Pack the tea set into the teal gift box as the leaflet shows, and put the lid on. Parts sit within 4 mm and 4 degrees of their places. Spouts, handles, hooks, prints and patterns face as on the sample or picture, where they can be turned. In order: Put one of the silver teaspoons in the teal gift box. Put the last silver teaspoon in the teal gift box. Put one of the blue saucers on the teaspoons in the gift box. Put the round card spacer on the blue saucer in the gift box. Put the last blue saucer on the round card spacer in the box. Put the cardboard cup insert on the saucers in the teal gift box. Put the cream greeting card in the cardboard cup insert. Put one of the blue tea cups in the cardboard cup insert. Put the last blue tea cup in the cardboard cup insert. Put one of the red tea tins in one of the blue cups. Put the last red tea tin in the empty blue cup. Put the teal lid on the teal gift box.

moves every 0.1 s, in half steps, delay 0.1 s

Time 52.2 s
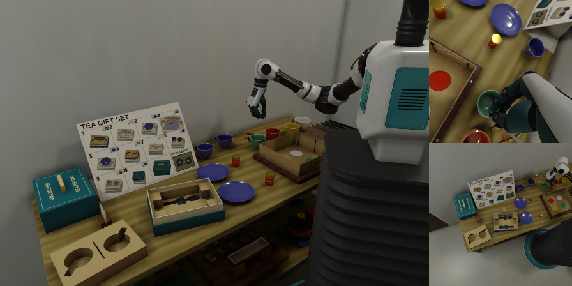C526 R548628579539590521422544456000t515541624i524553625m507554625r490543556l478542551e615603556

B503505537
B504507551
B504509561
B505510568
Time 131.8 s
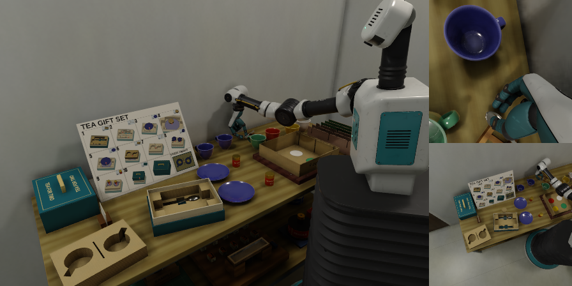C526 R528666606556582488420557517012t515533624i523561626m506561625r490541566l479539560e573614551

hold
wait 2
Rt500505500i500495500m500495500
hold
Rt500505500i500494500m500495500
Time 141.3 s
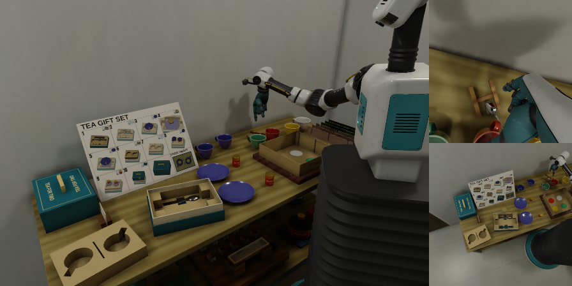C526 R549645618509587451477550584068t515490623i516604624m506544574r490540566l478539559e607609565

R497506495510462501500i499498500
R498504493510462501500
R498506493510460501500
R498506493510460501500
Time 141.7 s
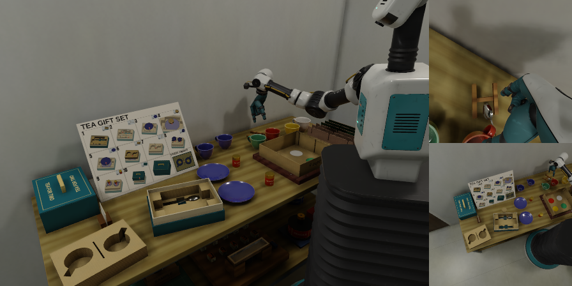C526 R549647617522590461455544577057t515497624i515594627m506544574r490540566l478539559e608611564

R497506495510460503500i500504498
R499504496510462503500i500505498
R499504496509462505500t500505501i500504499m500500499l501500500
R500506494509462505500t500500501i500504498m501500500
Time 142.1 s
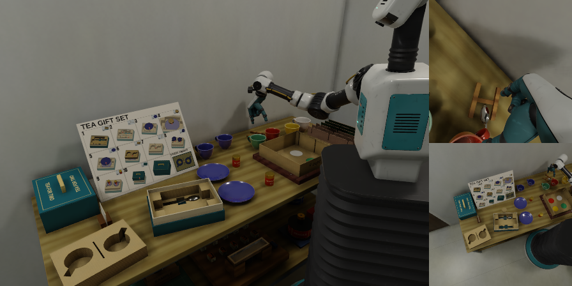C526 R548649618530592475434539565056t515497624i515593627m506544574r490540566l478539559e611612564

R500506494509462505500m500500501
R500506494509462505500m500500501
R502504494507460506500i500504498
R502504494507460506500i500504498
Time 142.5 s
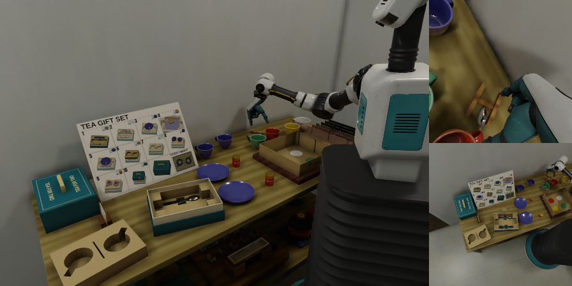C526 R548652617532594489418533546056t515497625i515593627m506543575r490540566l479539559e616613564

R502506494507462506500i500504498
R500506494508462509500t500502500i500505499m500500499
R501506496506462508500t500509501i500499500m500500497r500501498l500500499
R503506497506460508500t500515501i500491501r500500497l500500497
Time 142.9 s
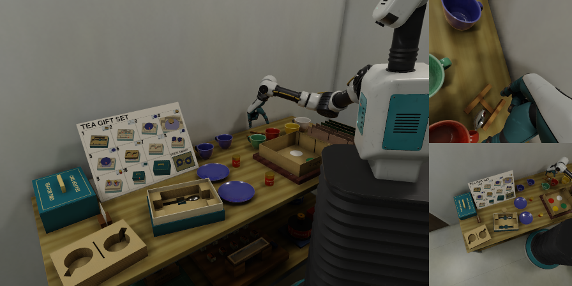C526 R548654617529596503407527523056t515497625i515594627m506544575r490540566l479539559e621612566

R502506494505460510500t500516501i500487502m500500497r500500497
R502506494505462510500t500511500i500489501m500500497r500500497l501501497
R503506497504462509500t500486498i500510497m500500503r500500502l500500502
R503506497504462509500m500499503r500501503l500499503
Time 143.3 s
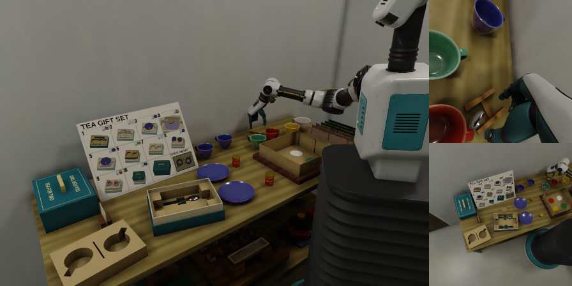C526 R547656617521597514402521497034t515514626i515583629m506544570r490540562l479540556e626609568

R501506496504462509500m500500503
R503506497502462509500r500500502
R503506497501460511500t500499500
R503506497501460511500
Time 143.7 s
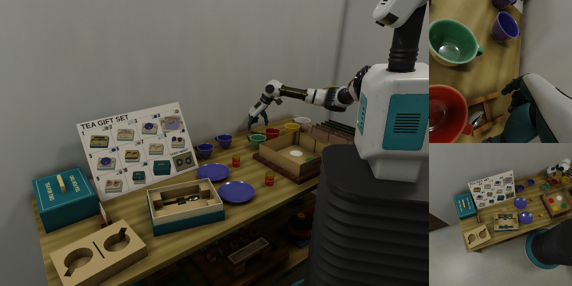C526 R547658617510597520406516471057t515497624i515596625m506543574r490541565l478539559e628607569

R503508497501460511500
R503506497499462510500
R502506499499462510500
R502506499499460510500
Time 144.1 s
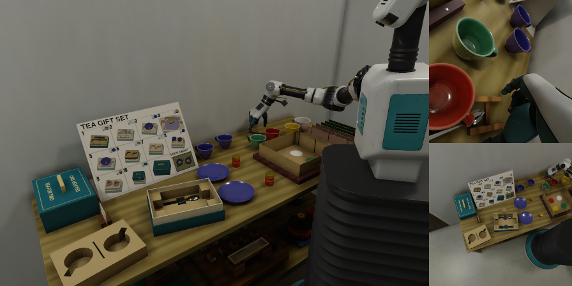C526 R547660617497598521416509446057t515497624i515596625m506543574r490540566l478539559e626606569

R502508499497460510500
R502506499497460510500
R503506497498464508500
R501502496498476506500
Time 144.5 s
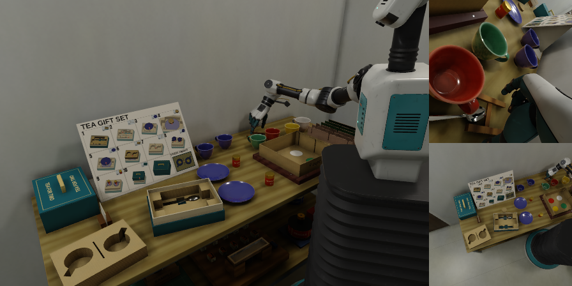C526 R547662618484597517434502425057t515497624i515596625m506543574r490540566l478539559e618607568

hold
hold
hold
hold
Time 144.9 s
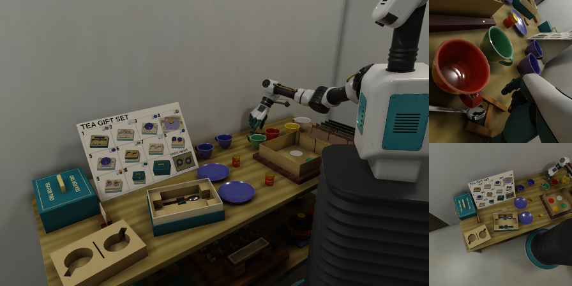C526 R546663617480597514443500418057t515497624i515596625m506543574r490540566l478539559e612606567

hold
R502508499500496500500
R500522500501490498500
R499526498501488498500
R498518493500490500500
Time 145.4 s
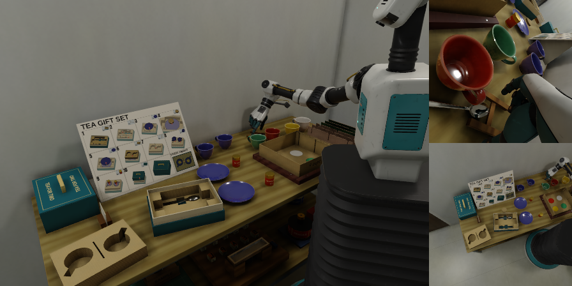C526 R547666618480597513445500416057t515497624i515596625m506543574r490540566l478539559e607606567

R502508492500494500500
hold
hold
hold
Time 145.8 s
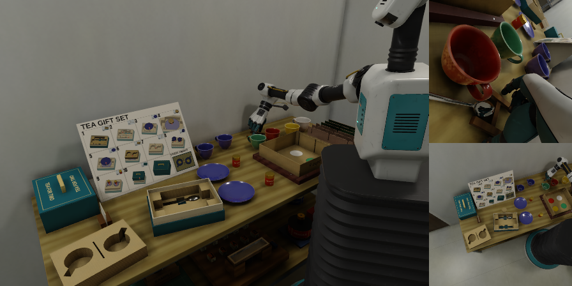C526 R546669618479597512449500414057t515497624i515596625m506543574r490540566l478539559e599603565

hold
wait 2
R504492493
hold
R504492493
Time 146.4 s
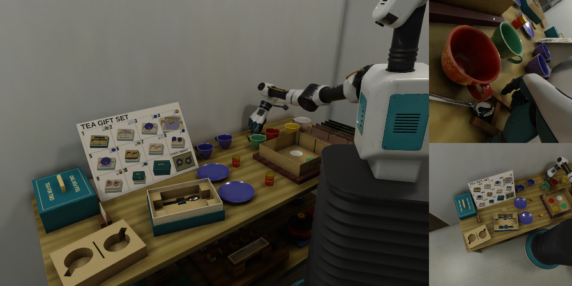C526 R546669618479597512449500414057t515497624i515596625m506543574r490540566l478539559e599603565

hold
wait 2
Rt500506500i500494500
hold
Ri500494498
